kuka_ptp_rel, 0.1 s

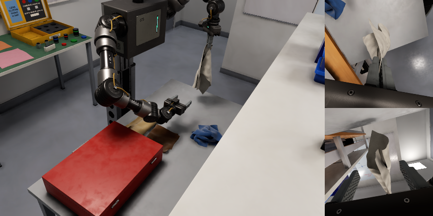R joints 58 43 -101 91 4 42 -128, 467 -81 131, -5 100 -7, -100 -6 0, 80. L joints 137 17 -120 113 -59 36 -118, 461 140 392, 0 0 -100, -85 53 0, 3. Torso joints 795. Base. Camera 1027 -1113 941, -45 66 -60, 80 60 7

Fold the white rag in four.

R: PTP_REL {A1 0.96, A2 -0.94, A3 -0.31, A4 0.33, A5 -1.07, A6 -1.37, A7 0.18}
R: GRIP(72.5)
L: PTP_REL {A1 -0.02, A2 0.08, A3 -0.06, A4 -0.01, A5 0.00, A6 -0.02, A7 -0.09}
L: GRIP(0.0)
